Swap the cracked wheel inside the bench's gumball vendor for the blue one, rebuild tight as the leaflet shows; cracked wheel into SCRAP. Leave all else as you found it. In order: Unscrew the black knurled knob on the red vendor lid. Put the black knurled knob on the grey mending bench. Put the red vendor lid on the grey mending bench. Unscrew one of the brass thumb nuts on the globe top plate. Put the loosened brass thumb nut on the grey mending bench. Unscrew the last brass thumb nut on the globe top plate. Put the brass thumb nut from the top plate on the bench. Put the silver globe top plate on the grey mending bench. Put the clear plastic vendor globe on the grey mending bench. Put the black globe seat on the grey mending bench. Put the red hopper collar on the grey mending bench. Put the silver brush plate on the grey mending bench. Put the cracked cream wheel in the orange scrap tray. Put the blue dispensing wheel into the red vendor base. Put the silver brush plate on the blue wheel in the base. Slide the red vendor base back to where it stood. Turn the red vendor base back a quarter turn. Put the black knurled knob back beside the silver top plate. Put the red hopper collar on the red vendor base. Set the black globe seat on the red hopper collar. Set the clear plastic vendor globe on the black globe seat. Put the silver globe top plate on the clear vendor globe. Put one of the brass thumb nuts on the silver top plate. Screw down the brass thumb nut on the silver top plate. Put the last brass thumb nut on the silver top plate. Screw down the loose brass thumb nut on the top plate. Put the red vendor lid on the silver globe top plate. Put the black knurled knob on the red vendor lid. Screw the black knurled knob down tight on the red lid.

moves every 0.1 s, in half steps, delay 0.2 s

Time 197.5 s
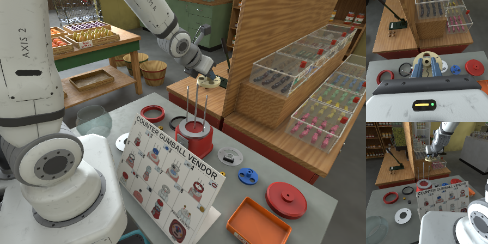C539 R523577418554567551569500428021e444474340

R546498437
R556500426
R562500418500502500500
R564500414
R565500413500502500500
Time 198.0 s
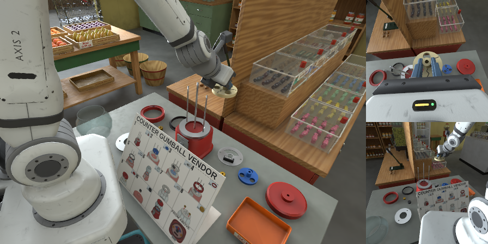C539 R536577401554567551568500427021e447474336

R565502413
R562512413500504500500
R557524412
R549540416499504498500
R545556420
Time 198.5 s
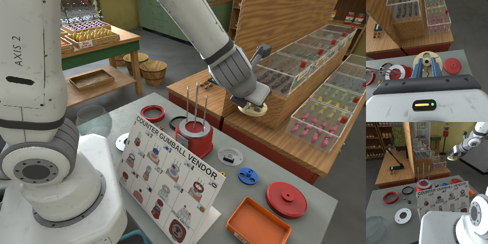C539 R554578377555567550567501426021e456476331

R533570427500504500500
R522582434500504500500
R512590443
R505596451499504498500
R502598453
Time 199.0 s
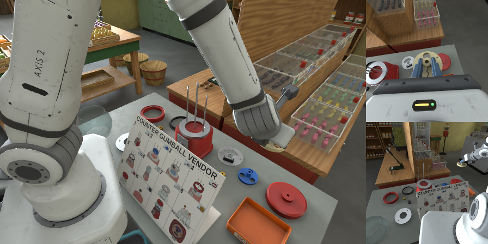C539 R564595356556567548565500424021e474483326

R501598455
R501598455500502500500
R501598455500504500500
R499598456
R499598456500502500500
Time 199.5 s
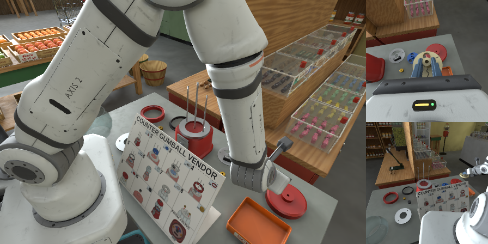C539 R565622344557567547564500423021e495497319

R501594457500504500500
R502588459
R498572467
R499548477
R500524487
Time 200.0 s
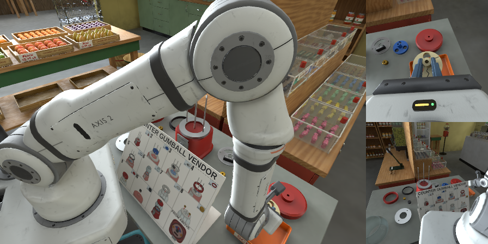C539 R565648332558567546562500421021e511518309

R499508496
hold
hold
R500500500
hold
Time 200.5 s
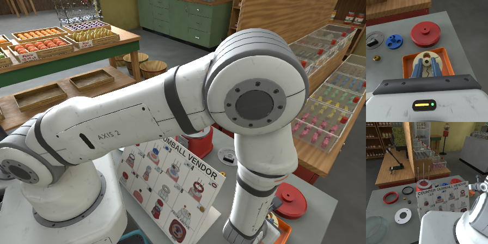C539 R565655329558567546562500421021e514525305

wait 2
R498510501
R498526501
R497546503499502498500
R497560503
R497556503500500500500
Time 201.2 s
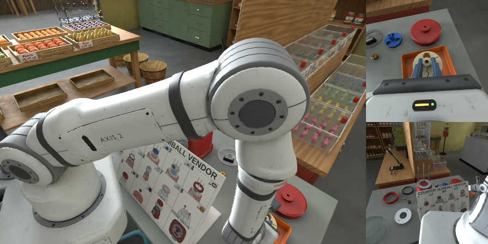C539 R565659329558567546562500421021e515527305

R498544501
R498530501
R498522501
R499512498
hold
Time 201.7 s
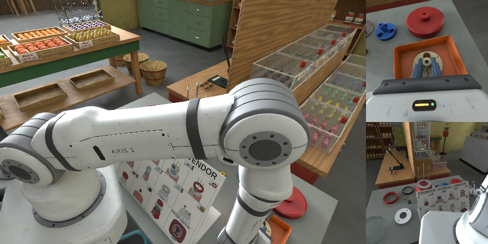C539 R564671330559567546561500421021e521539305

hold
R500502500
R500502500500500500515
hold
hold
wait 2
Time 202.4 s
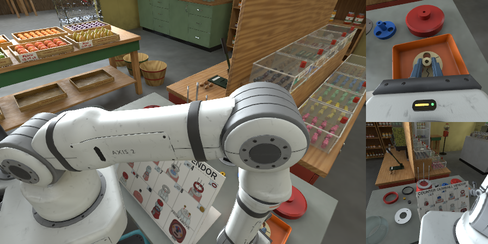C539 R564672330559567545562499421028e521541305

hold
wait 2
R495490497
R488478492
R477464483
R471458478
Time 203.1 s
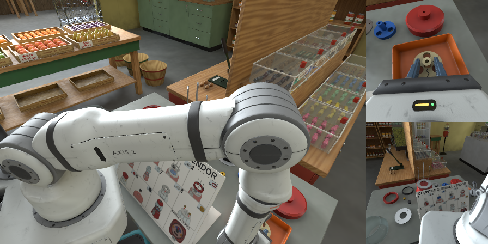C539 R564672329559567546561500421036e521540304

R481464487
R500472503500498500500
R523480527501496502500
R543482547500494500500
R554482564500494500500
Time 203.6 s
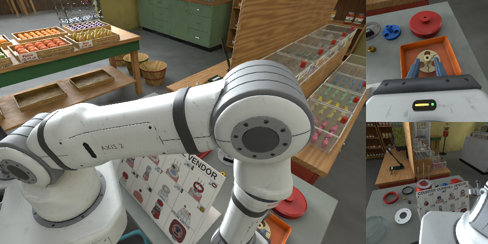C539 R559662326559567546562500421036e517531302

R561482574500494500500
R556484584500492500500
R545488590500492500500
R532492596500492500500
R517496601500492500500
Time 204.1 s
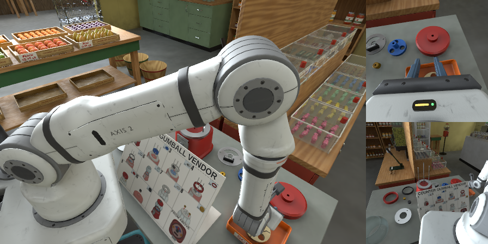C539 R573658344556567549566500425036e518529317

R499498601500492500500
R484500598500492500500
R467500588500494500500
R459498572500494500500
R465498548
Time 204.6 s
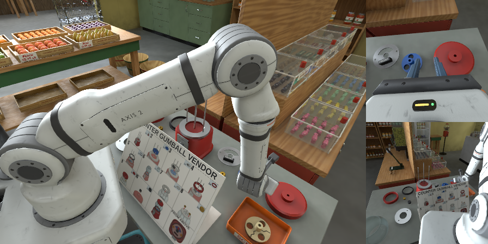C539 R577657371552567553572500430036e518530336

R476500528502498499500
R490500513502498499500
hold
hold
hold
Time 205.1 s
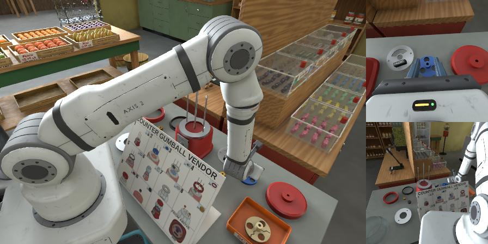C539 R569657383550567555574500433036e516529345

hold
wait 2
R501510502
R503524503
R506540508
R506550510
